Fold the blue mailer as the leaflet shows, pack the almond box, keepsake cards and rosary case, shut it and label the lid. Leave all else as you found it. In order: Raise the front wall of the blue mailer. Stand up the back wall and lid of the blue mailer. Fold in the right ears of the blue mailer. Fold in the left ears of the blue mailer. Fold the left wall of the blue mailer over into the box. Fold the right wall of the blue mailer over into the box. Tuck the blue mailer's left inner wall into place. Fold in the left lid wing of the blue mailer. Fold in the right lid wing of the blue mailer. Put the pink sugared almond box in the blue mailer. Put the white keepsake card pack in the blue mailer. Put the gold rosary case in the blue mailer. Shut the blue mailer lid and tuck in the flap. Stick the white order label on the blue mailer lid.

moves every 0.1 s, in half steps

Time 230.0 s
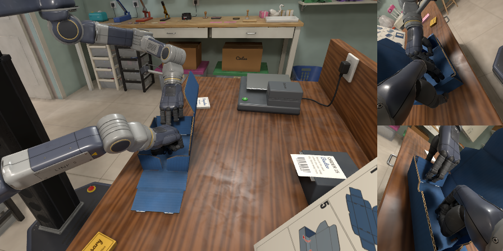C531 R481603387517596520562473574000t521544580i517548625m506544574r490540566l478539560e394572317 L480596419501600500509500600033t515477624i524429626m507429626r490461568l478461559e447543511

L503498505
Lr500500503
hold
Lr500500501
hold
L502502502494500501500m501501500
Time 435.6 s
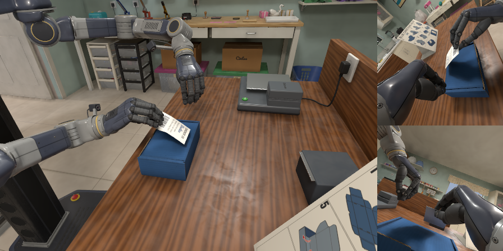C531 R476572387588543518545411491000t515542625i521554625m504555625r487553621l473552609e412552305 L496572415503599483480517597000t513460624i520452625m504450625r487449622l474448607e435527501

R496526497500500498500t501506497i499495497r500499500
R494526499
R487526502498500498500
R483526503499500496500
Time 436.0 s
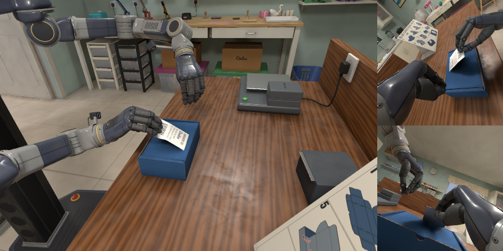C531 R474578387589541518543410492000t515542624i520553624m504554625r487552621l473552609e411555306 L496572415503599483480517597000t513460624i520452625m504450625r487449622l474448607e435527501

R485526503
R487526502500500498500
R489526502499500496500
R491524503t501507498i500496499r500499500
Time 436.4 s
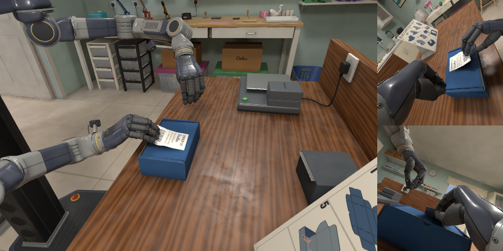C531 R472584387590539518541409492000t515542624i520553624m504554625r487552621l473552609e410559308 L496572415503599483480517597000t513460624i520452625m504450625r487449622l474448607e435527501

R494514501
hold
hold
hold
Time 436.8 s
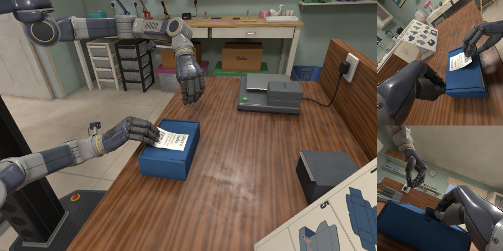C531 R472585387590539518541409492000t515542624i520554625m504554625r487551621l473552609e410560309 L496572415503599483480517597000t513460624i520452625m504450625r487449622l474448607e435527501

L489506461t502497499i500499500m499500500l498499502
L477514425t502495499i500500499e522498467
L473518412e525496460
R498498498500500498500e506496503 L476520417e524498458
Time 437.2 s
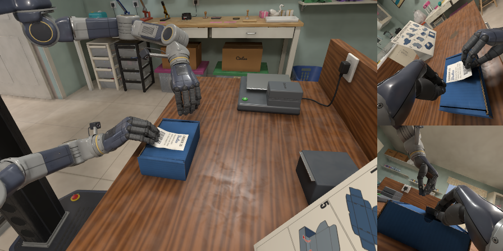C531 R472585387590539518541409492000t515542624i520554625m504554625r487551621l473552609e410560309 L491575400503599483480517597000t513460625i520452625m503450625r487449622l472447609e438527495

L479522427i501499500m501501500
L481524436t502496499
L483528448
L487528461t501497499i500498500
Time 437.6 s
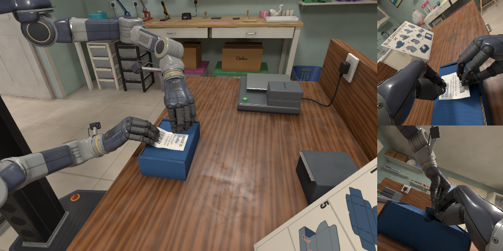C531 R472585387591538518540409492000t515542624i520554625m504554625r487551621l473552609e410559309 L488582387503599483480517597000t514460625i521452625m504450625r487449622l472447609e442528487

L492526474e505510483
L495526485e505510485
L497524495e501514492
L498524500t501496499
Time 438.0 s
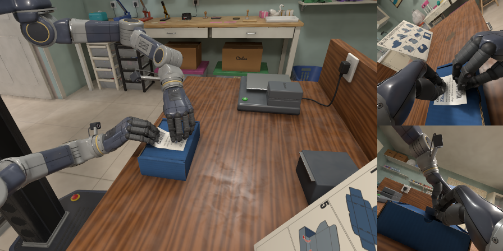C531 R472585387591538518540409492000t515542624i520554625m504554625r487551621l473552609e410559309 L487586384504598483480518596000t513460624i521451625m504450625r487449622l472447609e443530484

L498532502t502488495i500503498m500503498
L498538500t504478490i499509495m500506497
L496538499502500500500t505472486i499514493m500508496
Li498513493
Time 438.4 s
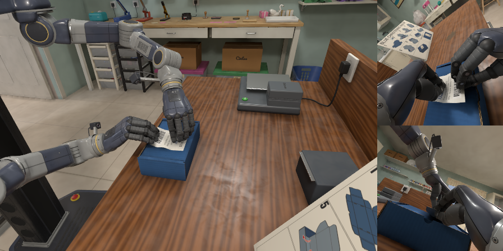C531 R472585387591538517540409492000t514542624i520554625m504554625r487551621l473552609e410559309 L487587384504598482480518596000t511456622i517452624m503450625r487449622l472447609e443532484

Li500513493m501508496
hold
Lt507473487i499514493
Li498513494
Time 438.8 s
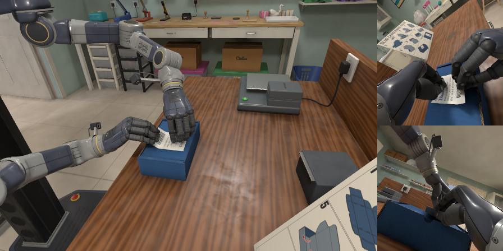C531 R472585387591538517540409492000t514541624i520554625m504554624r487551622l473552609e410560309 L487587384504598482479519596000t512453622i522453624m504451624r487449622l472447609e443532484

R498498502
hold
Rt501506498i500496499m500499500r500499500 Li499514493
R498496500t501502500i500499500m500499500
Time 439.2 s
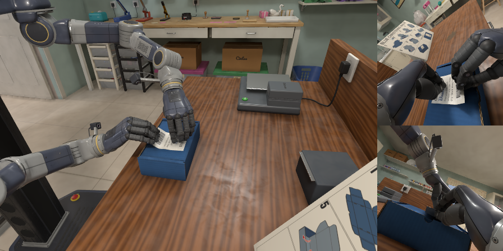C531 R472585387591538517540409492000t514541624i520554625m504554625r487551622l473552609e410560309 L487587384505598482479519596000t512453622i520452625m503450624r487449622l472447609e443532484

R500494500t500499500i500501500m500501500r500501500l500501500
R502492500t500498500i500503500m500503500r500503500l500503500
R502494500t500497500i500504500m500504500r500504500l500504500
R502494498t501497499i500505500m500505500r500505500l500505500
